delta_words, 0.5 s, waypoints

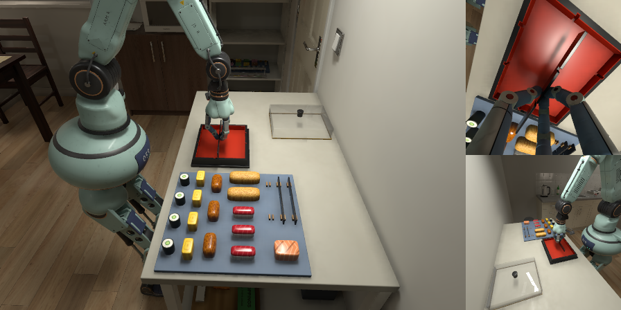R -43 573 840, 0 100 -1, 100 0 -3, 2, tips 0 -11 147, 6 5 146, -6 5 146. Base. Camera 641, 0 62 79, 100 0 0

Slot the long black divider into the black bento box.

R left 12 down 6 away 20 tipaway 1 close 2t500508496i493494495m508494495 B500500500
